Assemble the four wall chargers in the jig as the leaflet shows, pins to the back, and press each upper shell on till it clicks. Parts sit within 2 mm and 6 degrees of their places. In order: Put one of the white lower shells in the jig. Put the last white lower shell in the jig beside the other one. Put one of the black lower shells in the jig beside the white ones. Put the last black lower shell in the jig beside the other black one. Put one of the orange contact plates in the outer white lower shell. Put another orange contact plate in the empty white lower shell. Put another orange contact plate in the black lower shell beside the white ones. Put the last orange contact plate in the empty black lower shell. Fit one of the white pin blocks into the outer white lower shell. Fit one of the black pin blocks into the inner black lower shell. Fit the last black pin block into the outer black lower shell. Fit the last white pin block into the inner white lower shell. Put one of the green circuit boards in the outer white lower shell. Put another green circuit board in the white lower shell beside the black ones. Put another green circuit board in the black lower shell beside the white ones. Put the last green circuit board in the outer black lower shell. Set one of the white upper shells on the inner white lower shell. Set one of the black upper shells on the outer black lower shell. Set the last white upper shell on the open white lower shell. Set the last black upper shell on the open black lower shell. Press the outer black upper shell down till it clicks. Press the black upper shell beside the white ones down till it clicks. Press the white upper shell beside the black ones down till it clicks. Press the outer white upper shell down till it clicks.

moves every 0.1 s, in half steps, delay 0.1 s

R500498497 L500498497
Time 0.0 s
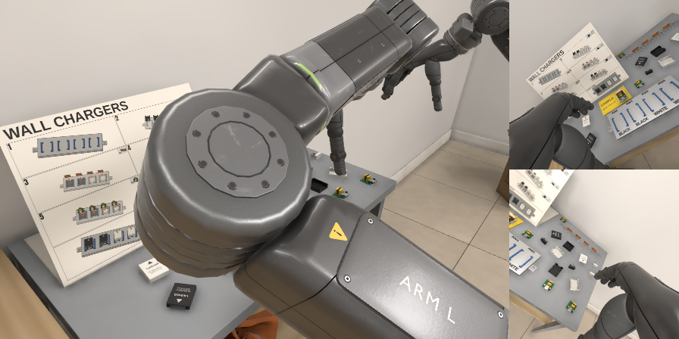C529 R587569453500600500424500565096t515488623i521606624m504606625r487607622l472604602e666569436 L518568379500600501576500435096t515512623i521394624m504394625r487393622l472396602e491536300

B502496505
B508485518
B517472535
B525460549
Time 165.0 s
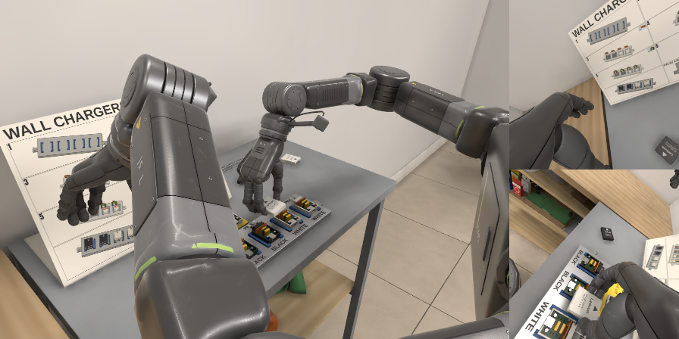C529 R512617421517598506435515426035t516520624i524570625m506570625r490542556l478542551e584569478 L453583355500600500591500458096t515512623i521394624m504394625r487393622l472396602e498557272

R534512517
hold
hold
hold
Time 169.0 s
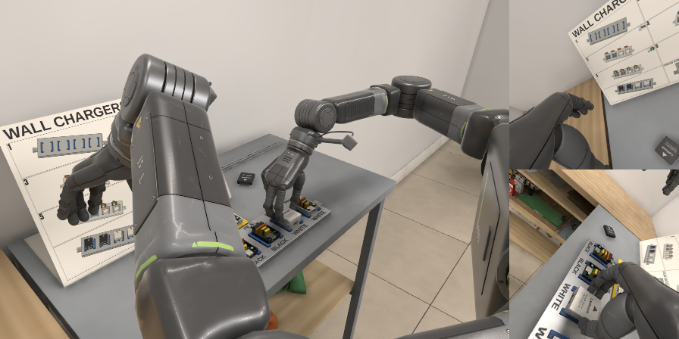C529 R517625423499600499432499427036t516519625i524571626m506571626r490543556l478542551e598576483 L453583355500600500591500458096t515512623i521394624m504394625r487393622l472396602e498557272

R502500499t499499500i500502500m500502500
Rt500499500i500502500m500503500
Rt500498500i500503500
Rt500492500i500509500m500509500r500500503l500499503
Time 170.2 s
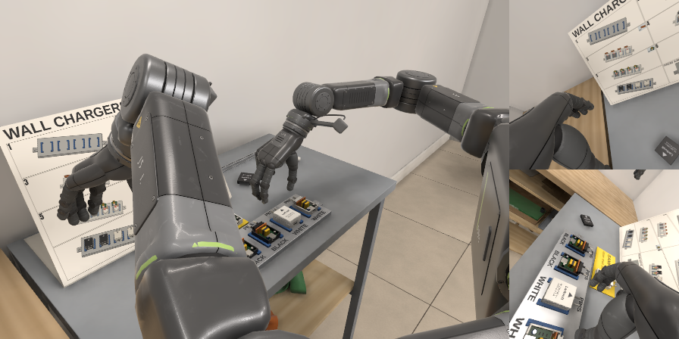C529 R511618437500600499415499448067t515506625i524587626m506587626r490540565l478540558e601572484 L453583355500600500591500458096t515512623i521394624m504394625r487393622l472396602e498557272

R459496591501564502500
R459498591501566502500
R459498588503562500500l500499501
R458502589502558499500
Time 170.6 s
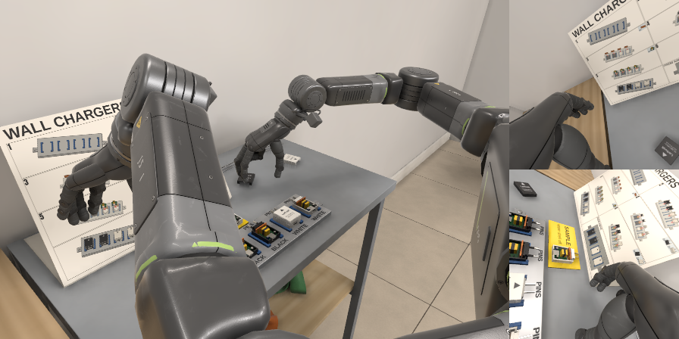C529 R503618453500600499402499483066t515506625i524587626m506587626r490540566l479540559e601571484 L453583355500600500591500458096t515512623i521394624m504394625r487393622l472396602e498557272

R459508588502554499500
R468518572501542502500e475496493
R477524551503528500500e482504496
R489518525503514500500e488504496
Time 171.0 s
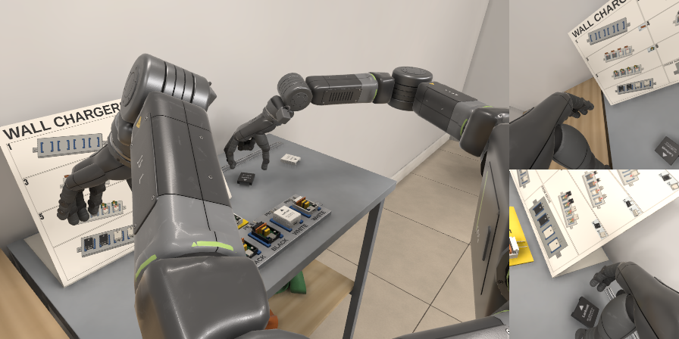C529 R496620468500600499401500515066t515506625i524587626m506587626r490540566l478539560e597571483 L453583355500600500591500458096t515512623i521394624m504394625r487393622l472396602e498557272

hold
hold
hold
hold
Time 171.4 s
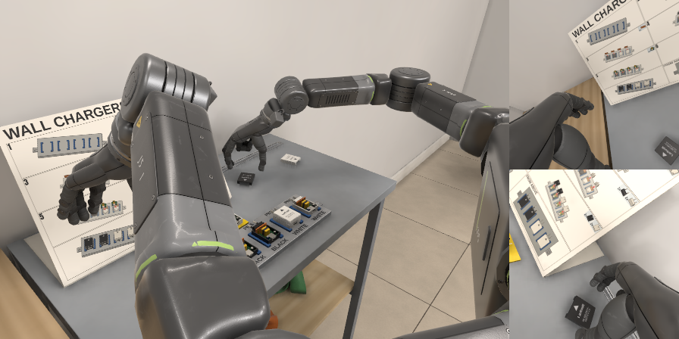C529 R495622471500600500402500519066t515506625i524587626m506587626r490540566l478539560e596571482 L453583355500600500591500458096t515512623i521394624m504394625r487393622l472396602e498557272

hold
R502524499t500502500i500499500m500497500
R502546499t500504500i500497500m500495500
R503552498
R502532499t500504500i500496500m500495500
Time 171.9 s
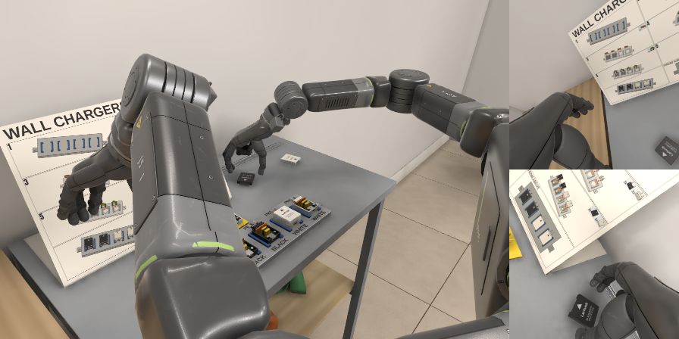C529 R495626470500600500402500519063t515507625i524586626m506585626r490540566l478539560e596573482 L453583355500600500591500458096t515512623i521394624m504394625r487393622l472396602e498557272

R502516499t500504500i500496500m500495500
R502504499t500504500i500496500m500494500
Rt500504500i500496500m500494500
Rt500504500i500495500m500494500
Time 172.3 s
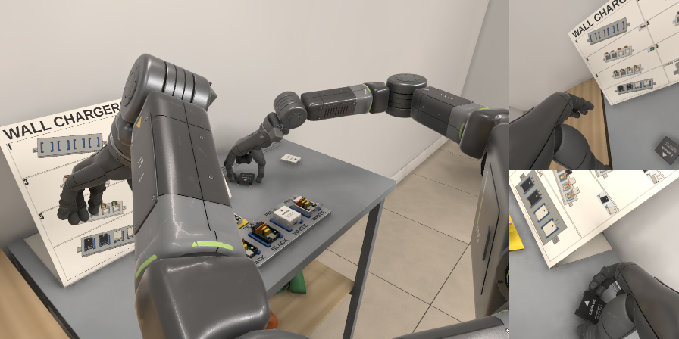C529 R495631471500600500402500519053t515512625i524582626m506579626r490540566l478539560e596575482 L453583355500600500591500458096t515512623i521394624m504394625r487393622l472396602e498557272

Rt500504500i500495500m500494500
Rt500504500i500494500m500494500
Rt500504500i500494500m500494500
Rt500505500i500494500m500494500
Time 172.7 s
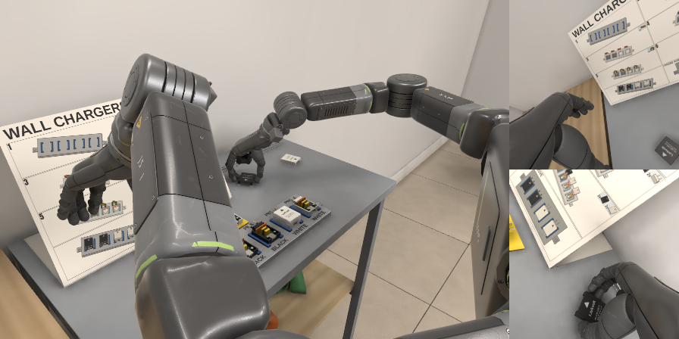C529 R495631470500600500402500519041t515517625i524575626m506571626r490540566l478539560e596575482 L453583355500600500591500458096t515512623i521394624m504394625r487393622l472396602e498557272

Rt500500499i500494500m500499500
Ri500493500m500500499
Rt500502500i500498500m500497499
Rt501511499i499497499m500494498l500500499
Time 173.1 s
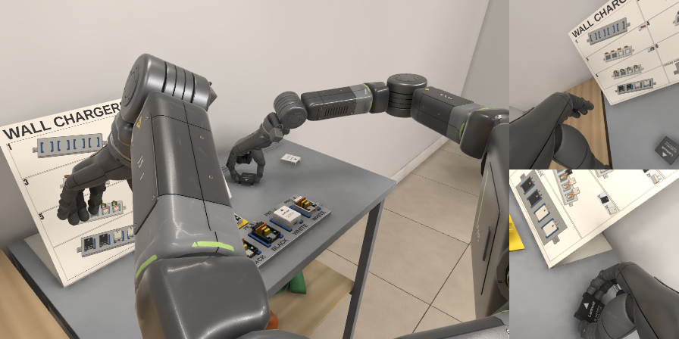C529 R495631470500600500402500519038t515516624i524569626m506569626r490540566l478539560e596575482 L453583355500600500591500458096t515512623i521394624m504394625r487393622l472396602e498557272

Rt501518498i499495498m500491498r500500497l501500497
Rt501521496i499492498m500490497
R502494499r500500497l501501497
R502480499i499491498m499489496r500500497l501501497
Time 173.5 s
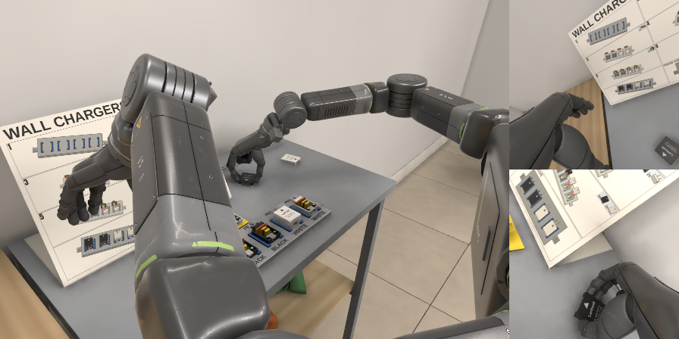C529 R495631470500600500402500519035t515518624i524568626m507568626r490540563l479539557e596575482 L453583355500600500591500458096t515512623i521394624m504394625r487393622l472396602e498557272

R502462496500506500500
R506438481500522500500r500500497l500500498e493468497
R511426460500542497500r500500497l500500498
R516438432500560493500
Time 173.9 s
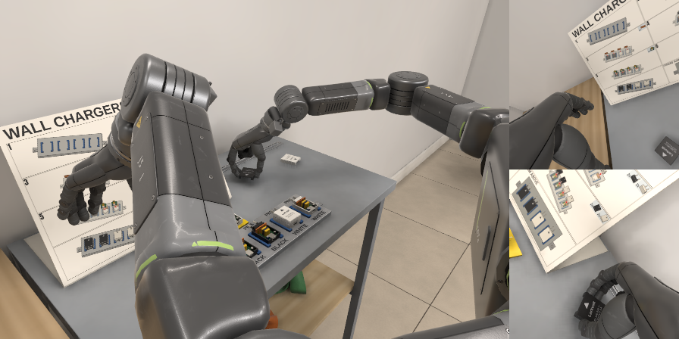C529 R495623469500600500404500528035t515518624i524568626m506568626r490540560l479540554e595570482 L453583355500600500591500458096t515512623i521394624m504394625r487393622l472396602e498557272

R517462414501570492500r500501498l500501498
R516482405501576492500
R513494408500580493500e406476451
R510498410497582492500r500501499l500501499e397480438
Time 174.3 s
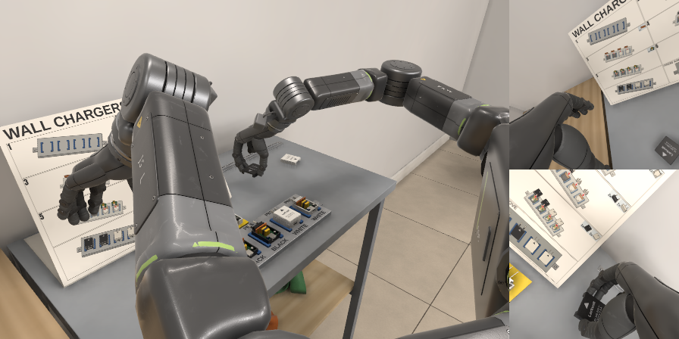C529 R498617455504600499422504563035t515518624i524568626m506568626r490541558l479541552e586566478 L453583355500600500591500458096t515512623i521394624m504394625r487393622l472396602e498557272

R506500412497582492500e400488431
R501498411496582491500e402480420
R498500414494584492500r499501499e410464412
R495498413494582492500e420454405
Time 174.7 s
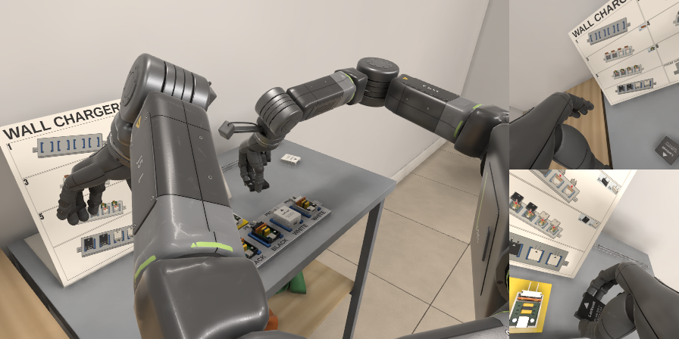C529 R499617438507600494467508594035t515518624i524568626m506568626r490542557l478541551e567562466 L453583355500600500591500458096t515512623i521394624m504394625r487393622l472396602e498557272

R492498413494582495500e427460400
R489498412493580497500e436482406
R488498410492580499500e444504414
R487500406492574499500
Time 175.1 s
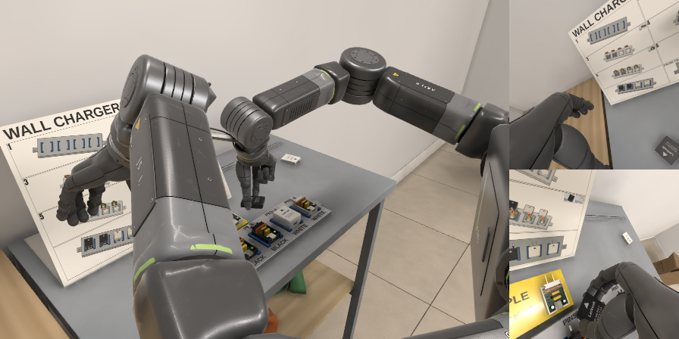C529 R497617419504599486528513595035t515518624i524568626m506568626r490542556l478542551e551556444 L453583354500600500591500458096t515512623i521394624m504394625r487393622l472396602e498557272

R487504406493568500500
R489510419494554499500
R493514439496538501500
R497510468
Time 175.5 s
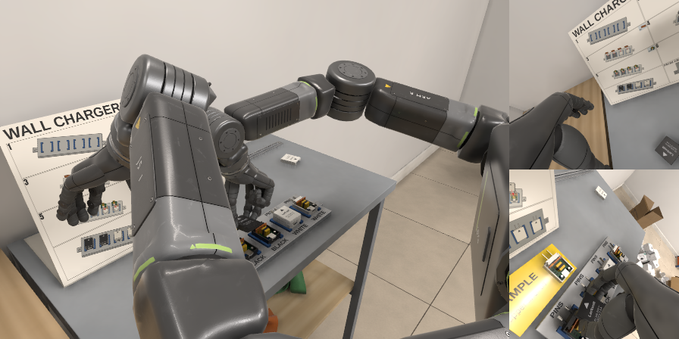C529 R494618401497598481564516575035t515518624i524568626m506568626r490542556l478542551e544561431 L452583355500600500591500458096t515512623i521394624m504394625r487393622l472396602e498557272

R502504489498506501500
hold
hold
R501498502
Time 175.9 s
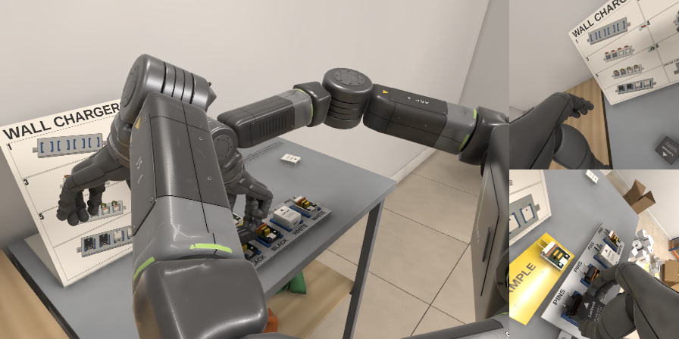C529 R493619398496598481568517571035t515518624i524568626m506568626r490542556l478542551e543562430 L453583355500600500591500458096t515512623i521394624m504394625r487393622l472396602e498557272

hold
R503502500
R505512504500498500500
R506524505
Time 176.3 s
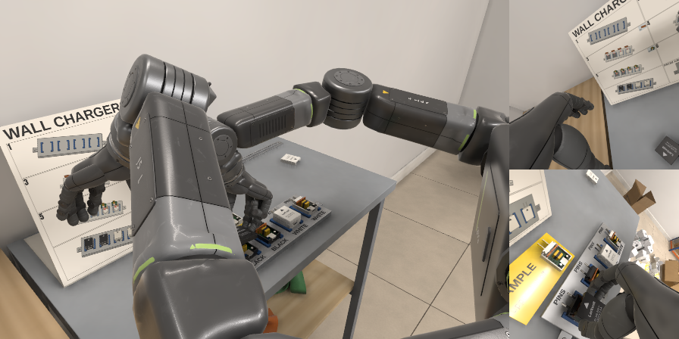C529 R493619398496598481568517571035t515518624i524568626m506568626r490542556l478542551e543562430 L453583355500600501591500458096t515512623i521394624m504394625r487393622l472396602e498557272

R505524507500498500500
R504516502
R500506497
R498500494
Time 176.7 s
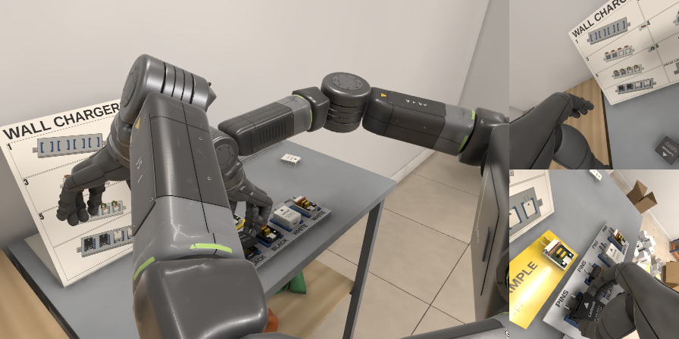C529 R494624399496598481567517572035t515518624i524568626m506568626r490542556l478542551e543564431 L453583355500600500591500458096t515512623i521394624m504394625r487393622l472396602e498557272

R500498493
hold
R504498495499500496500
R501498494500500490500
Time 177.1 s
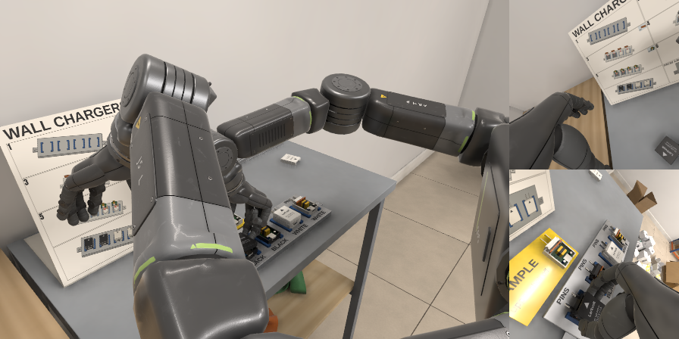C529 R493624398496598481567516572034t515518624i524568626m506568626r490542556l478542551e542564429 L453583355500600500591500458096t515512623i521394624m504394625r487393622l472396602e498557272

R498498494505500479500e487494443
R495500496509502471500e483480407
R495496496511498477500e484474406
R499494498506490488500
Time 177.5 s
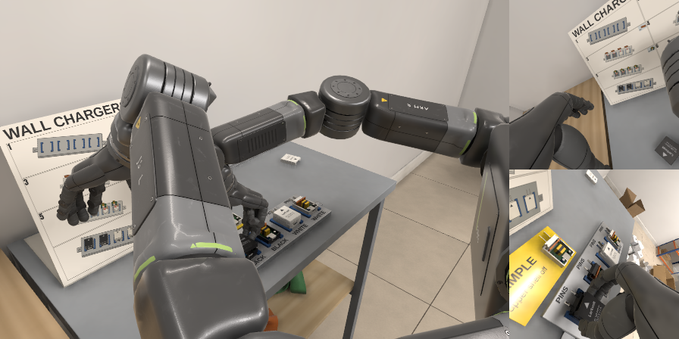C529 R493624398509598484569506572034t515518624i524568626m506568626r490542556l478542551e540563420 L453583355500600500591500458096t515512623i521394624m504394625r487393622l472396602e498557272

R506498501503484498500
R507502503503482500500
R507502503507490507500
R507502500513504515500e501498512
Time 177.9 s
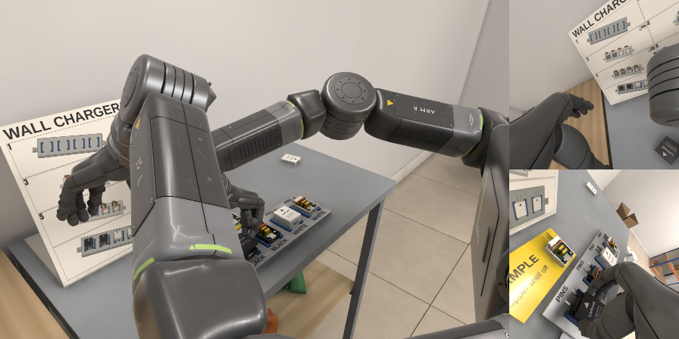C529 R493624398514598489562500579034t515518624i524568626m506568626r490542556l478542551e540560414 L453583355500600500591500458096t515512623i521394624m504394625r487393622l472396602e498557272

R506504498517510520500e502504516
R506504498517508520500
R506502501512502514500
hold
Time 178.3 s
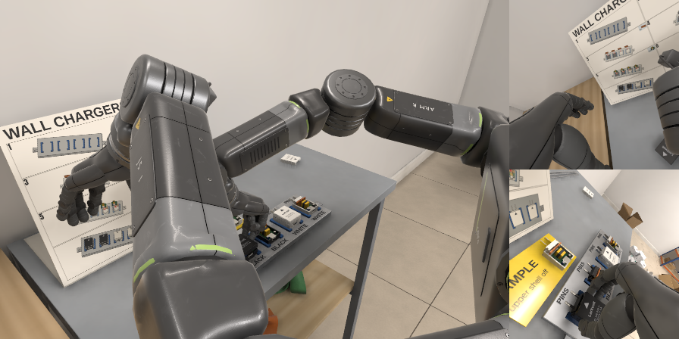C529 R493625398504600498565499576035t515518624i524568626m506568626r490542556l478542551e540560417 L453583355500600500591500458096t515512623i521394624m504394625r487393622l472396602e498557272

R503498500m500488495r500501499
R503498500
hold
Rt500514498i499494498m499492497e498510501
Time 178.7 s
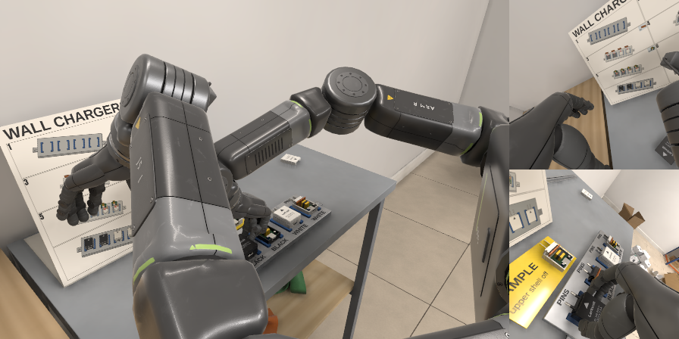C529 R493625398501600501565499576034t515518624i524568626m507568626r490543556l478542551e540559417 L453583355500600501591500458096t515512623i521394624m504394625r487393622l472396602e498557272

R503500500t500504500i500498500m500498500
Rt500499500i500501500m500501500
Rt500499500i500502500m500502500e497512500
Rt500499500i500502500m500502500
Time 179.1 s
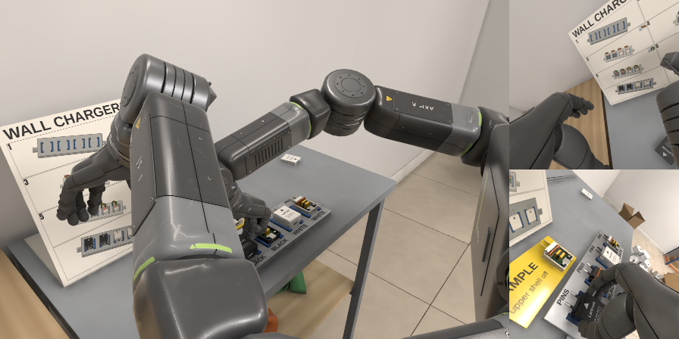C529 R493625398501600500565499576038t515516625i524569626m507569626r490543556l478542551e540560418 L453583355500600501591500458096t515512623i521394624m504394625r487393622l472396602e498557272

Rt500498500i500503500m500502500
Rt500495500i500508500m500508500r500499502l500499502
Rt500491500i500513500m500514500r500498504l500499504
R504492502t500489500i500515500m500516500l500499503e500506503
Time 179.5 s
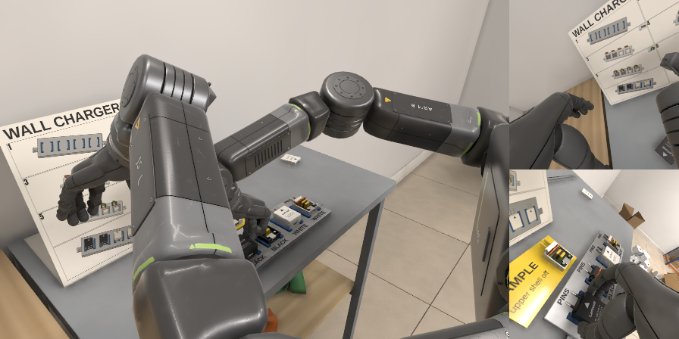C529 R493626398501600500565499576047t515513625i524575626m506575626r490542557l478541552e540561418 L453583355500600500591500458096t515512623i521394624m504394625r487393622l472396602e498557272

R504478502t500493500r500499506l501499505
R505466511t500498499m500505499
R519458548r500499504l501499504
R534462593500496500500t500501500r500500502l500500502e534456586
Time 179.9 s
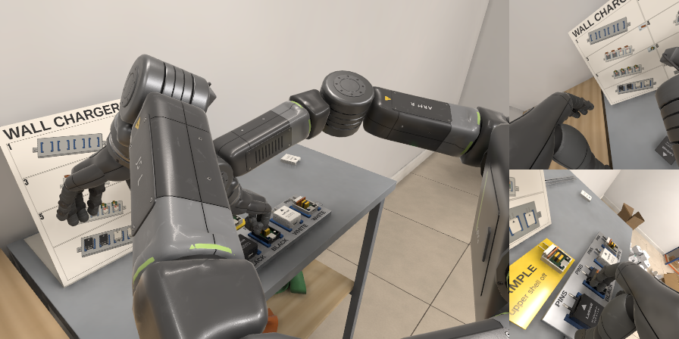C529 R494622399501600500565499576067t515505624i524588626m507588625r490541563l479540558e541559422 L453583355500600501591500458096t515512623i521394624m504394625r487393622l472396602e498557272

R548474630500494500500r500500502e550434602
R553488644500492500500l500500501e560426592 Le498502501
R555496650500492500500e569440593
R554496648500492500500r500500501e574464597
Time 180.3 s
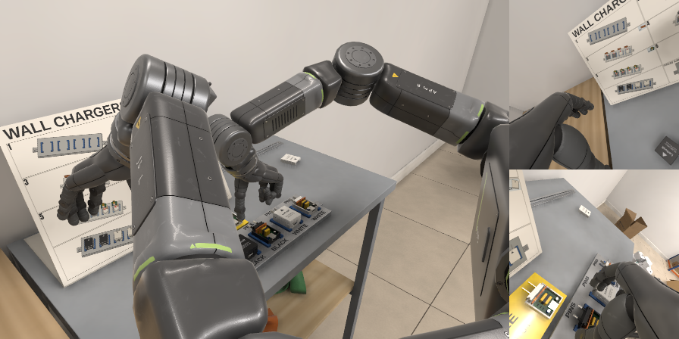C529 R501618420500600501562499578067t515506625i524588626m507588625r490540565l478539559e549549437 L453583355500600500591500458096t515512623i521394624m504394625r487393622l472396602e498557272

R555498647500490500500e577484598
R555500650500490500500e581488590
R555498650500490500500e585496585
R554498648500490500500e584510580
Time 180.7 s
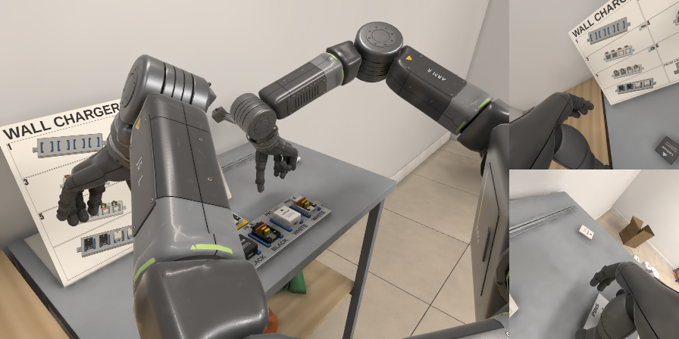C529 R512618452500600500557500582067t515506625i524588626m507588625r490540566l478539560e568543460 L453583355500600500591500458096t515512623i521394624m504394625r487393622l472396602e498557272

R555496650500490500500e584516573
R554500648502490499500e582514560
R551500645503492500500
R550504639501494502500
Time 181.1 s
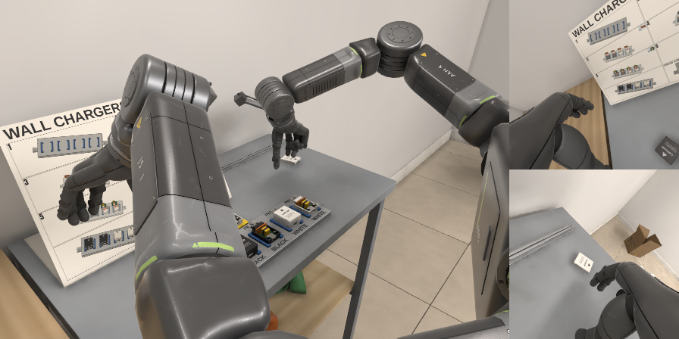C529 R521618477500600499551500586067t515506625i524588626m507588625r490540566l478539560e581545470 L453583355500600500591500458096t515512623i521394624m504394625r487393622l472396602e498557272

R541518610501496502500e559544542
R530528577e535544529
R515522538502498499500e513532515
hold
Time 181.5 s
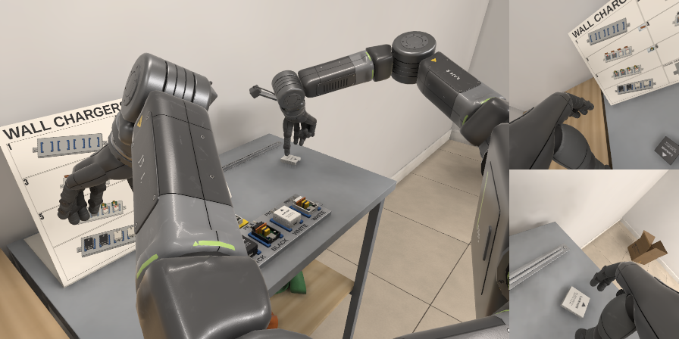C529 R530622501500600499548501587067t515506625i524588626m507588625r490540566l478539560e594553479 L453583355500600500591500458096t515512623i521394624m504394625r487393622l472396602e498557272

hold
hold
hold
hold
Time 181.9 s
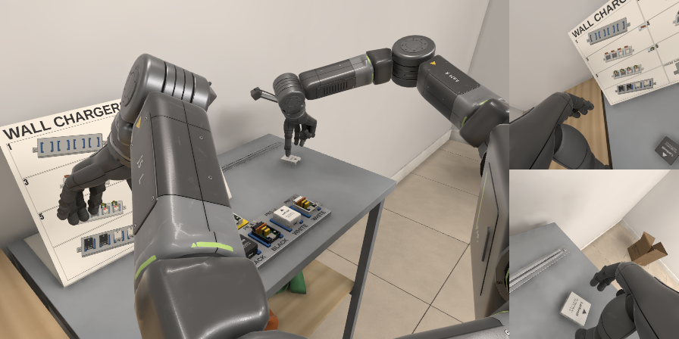C529 R530622502500600500548500588067t515506625i524588626m507588625r490540566l478539560e594553479 L453583355500600500591500458096t515512623i521394624m504394625r487393622l472396602e498557272

R500498500
R499498498
hold
hold
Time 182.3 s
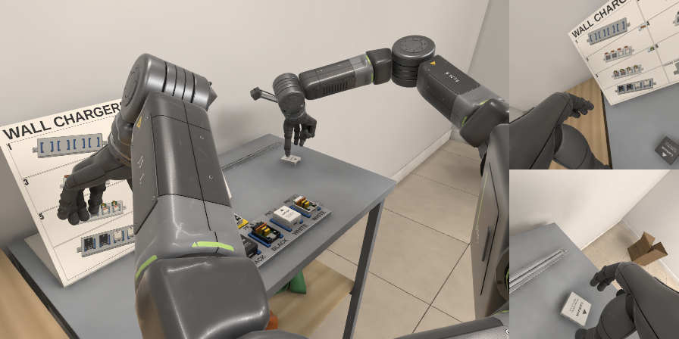C529 R529622502500600500548500588067t515506625i524588626m507588625r490540566l478539560e594553479 L453583355500600500591500458096t515512623i521394624m504394625r487393622l472396602e498557272

hold
R502522499t500502500i500498500m500497500
R503544498t500504500i500496500m500495500
R504548499m500495500e495534506
R503534500t500504500i500496500m500495500e500532507
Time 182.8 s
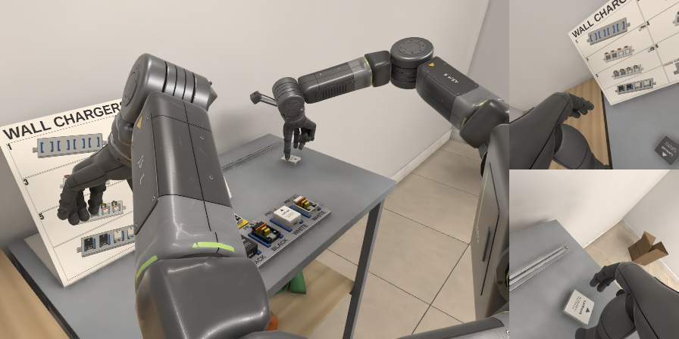C529 R530628501500600500548500588062t515508625i524585626m507584625r490540566l478539560e593556479 L453583355500600500591500458096t515512623i521394624m504394625r487393622l472396602e498558272

R502516499t500504500i500496500m500495500
R502504499t500504500i500496500m500495500
Rt500504500i500496500m500495500
Rt500504500i500495500m500495500
